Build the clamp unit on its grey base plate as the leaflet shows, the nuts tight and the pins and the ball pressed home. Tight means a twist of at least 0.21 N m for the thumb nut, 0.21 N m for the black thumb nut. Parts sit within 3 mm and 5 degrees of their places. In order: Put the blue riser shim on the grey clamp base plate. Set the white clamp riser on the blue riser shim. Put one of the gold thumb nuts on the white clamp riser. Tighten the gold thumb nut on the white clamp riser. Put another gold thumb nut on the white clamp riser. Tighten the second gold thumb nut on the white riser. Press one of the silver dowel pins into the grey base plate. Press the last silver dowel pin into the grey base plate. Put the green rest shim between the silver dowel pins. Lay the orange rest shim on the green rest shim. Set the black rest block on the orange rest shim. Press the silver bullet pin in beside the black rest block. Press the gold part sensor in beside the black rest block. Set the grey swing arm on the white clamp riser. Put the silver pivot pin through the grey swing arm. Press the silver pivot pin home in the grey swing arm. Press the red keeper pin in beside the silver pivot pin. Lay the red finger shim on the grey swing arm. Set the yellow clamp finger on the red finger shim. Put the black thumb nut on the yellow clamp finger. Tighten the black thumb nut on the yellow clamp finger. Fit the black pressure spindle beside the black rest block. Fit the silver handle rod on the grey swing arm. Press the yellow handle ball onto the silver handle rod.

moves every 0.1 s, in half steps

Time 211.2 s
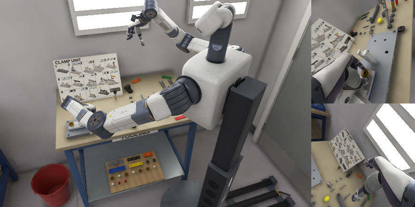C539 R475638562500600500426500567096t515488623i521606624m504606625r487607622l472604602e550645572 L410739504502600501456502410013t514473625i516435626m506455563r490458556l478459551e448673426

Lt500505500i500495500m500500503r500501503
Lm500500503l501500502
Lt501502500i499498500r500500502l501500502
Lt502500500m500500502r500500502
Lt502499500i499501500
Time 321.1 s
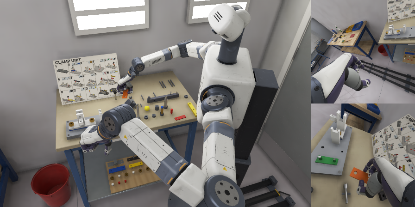C539 R456729555509598482401510504016t517525607i518567607m506544565r490542558l479541552e552662587 L456656379500600500593500462025t515481625i515425625m507457574r490460566l478461560e541629319

R482504393490472503500
R484508394490472503500
R483512399490472503500
R486520410489476505500
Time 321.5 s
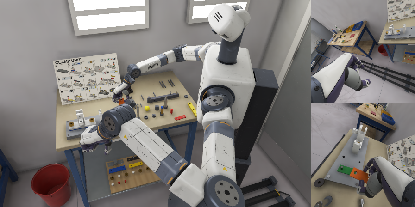C539 R452730530512597476402507481016t517525607i518567607m506544565r490542558l479541552e544667580 L456656379500600500593500462025t515481625i515425625m507457574r490460566l478461560e541629319

R487528422492480503500
R492534445494486501500e475520473
R494536465496490502500e484514480
R498530486
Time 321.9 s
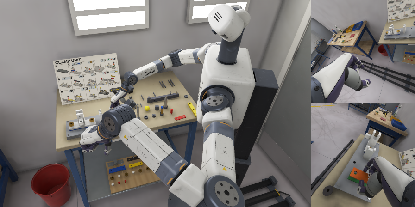C539 R450736518513596474405505471016t517525607i518567607m506544565r490542558l479541552e538672575 L456657379500600500593500462025t515481625i515425625m507457574r490460566l478461560e541629319

R500522496
R500510500
hold
hold
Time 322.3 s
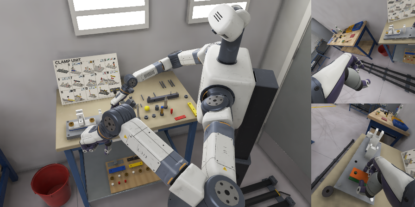C539 R450740517513595473405504469016t517525607i518567607m506544565r490542558l479541552e538673573 L456656380500600500593500462025t515481625i515425625m507457574r490460566l478461560e541629319

hold
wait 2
R502502500500500502500
R502504500
R502504500
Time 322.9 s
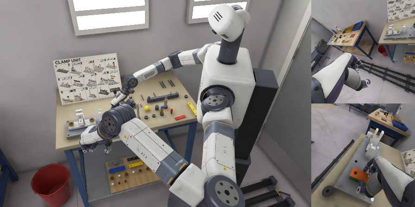C539 R450740517512596473405503469016t517525607i518567607m506544565r490542558l479541552e539673574 L456656379500600500593500462025t515481625i515425625m507457574r490460566l478461560e541629319

R500504500
R500506500
R500508500
R500508500
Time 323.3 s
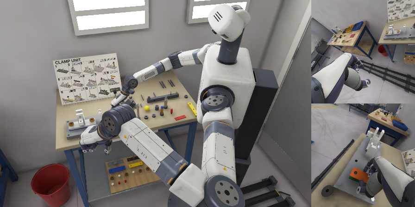C539 R450742517512596473405503469016t517525607i518567607m506544565r490542558l479541552e539674573 L456656379500600500593500462025t515481625i515425625m507457574r490460566l478461560e541629319

hold
hold
R500500500
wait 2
R500502500
R500506500502500500500
R500510500
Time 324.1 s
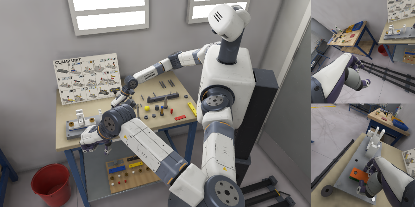C539 R450743517512596473405503469016t517525607i518567607m506544565r490542558l479541552e538674573 L456656379500600500593500462025t515481625i515425625m507457574r490460566l478461560e541629319

R500512500
R500514500
R500514500
R500512500
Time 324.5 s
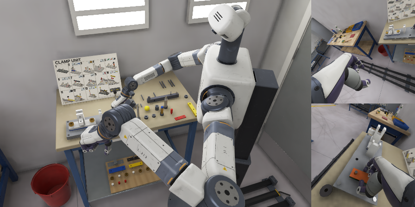C539 R450745517512596474405504469016t517525607i518567607m506544565r490542558l479541552e538675572 L456656379500600500593500462025t515481625i515425625m507457574r490460566l478461560e541629319

R500512500
R500510500
R500508500
hold
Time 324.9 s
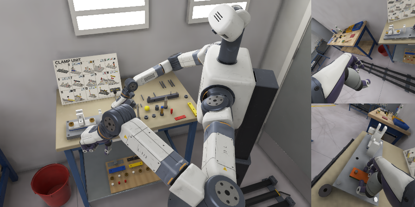C539 R450747517512596474405503469016t517525607i518567607m506544565r490542558l479541552e538676571 L456656379500600500593500462025t515481625i515425625m507457574r490460566l478461560e541629319

R500500500
hold
hold
hold
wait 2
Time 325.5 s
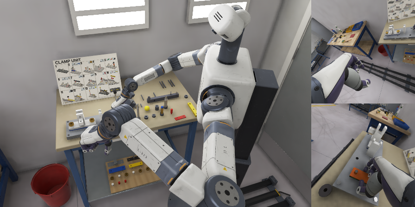C539 R450747517512596474405503469016t517525607i518567607m506544565r490542558l479541552e538676571 L456656379500600500593500462025t515481625i515425625m507457574r490460566l478461560e541629319

Ri500497500
Rt500501500i500499500
Rt500498500i500502500
Rt500496501i500504500
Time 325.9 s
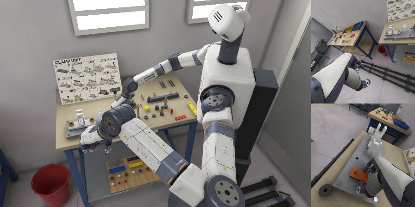C539 R450746517512596474405503469018t517524607i518568607m506544565r490542558l479541552e538676571 L456656379500600500593500462025t515481625i515425625m507457574r490460566l478461560e541629319

Rt499494500i499508500m500500501r500500501l500500501
Rt499495500m500499505r500500503l500500503
Rm500500506r500499504l500499503
Rt500499499m500500504r500500504
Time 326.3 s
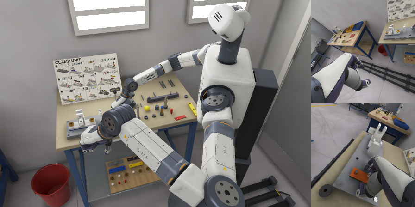C539 R450746517512596474405503469027t516518607i517575607m506544569r490541561l478540555e538676571 L456656379500600500593500462025t515481625i515425625m507457574r490460566l478461560e541629319

Rm500500503r499501503l500500502
Rm500500504r500500502l500500502
R500498502m500500505r500500502
R500486502m499500505l500500502
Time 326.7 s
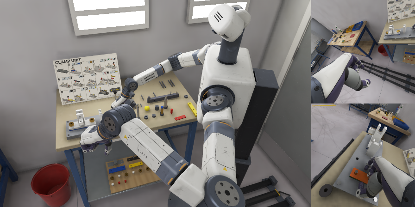C539 R450746517512596474405503469026t516518606i517575607m507543572r490541564l478540557e538676571 L456656379500600500593500462025t515481625i515425625m507457574r490460566l478461560e541629319

R500474500m499501506r500500502
R500462500m500500503r500499501
R500458500m501500500r500499501
R500464500m500500498l501499501
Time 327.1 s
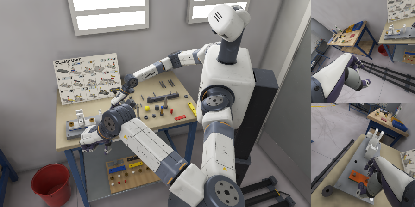C539 R450738517512596474405503470026t516518606i517575607m506544576r490541566l478540559e539673574 L456656379500600500593500462025t515481625i515425625m507457574r490460566l478461560e541629319

R500478500m500500498
R500492500
hold
hold
hold
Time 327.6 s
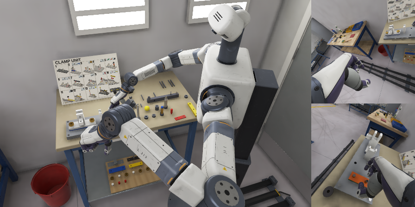C539 R450737517512596474405503469027t516518606i517575607m506544574r490540566l479539559e539672574 L456656379500600500593500462025t515481625i515425625m507457574r490460566l478461560e541629319

Rt500500501i500501501
Rt501497506i500505508m500500507
Rt502489514i501515516m499506526
Rt500479516i504524515m499531545
Rt498476510i504520507m501555540
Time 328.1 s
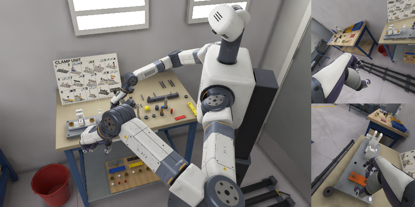C539 R450737517512596474405503469063t517502623i520599625m506559613r490540566l479539559e539672574 L456656379500600500593500462025t515481625i515425625m507457574r490460566l478461560e541629319

Rt500482503i503511501m502550523
Rt499492500i503505499m500533505
Rt499496499i503502500m500515500
hold
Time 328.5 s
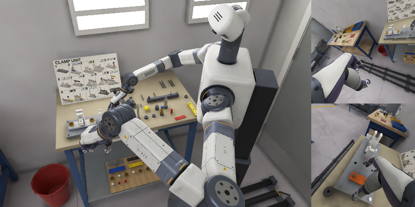C539 R450737517512596474405503469096t516489623i523606624m506605626r490540566l479539559e539672574 L456656379500600500593500462025t515481625i515425625m507457574r490460566l478461560e541629319

R500496500t499509501i501488501m500491500
R500484500t499516501
R500464502t500515501i500488500m500489500
R501436508500504500500t500511500i500489500m500489500
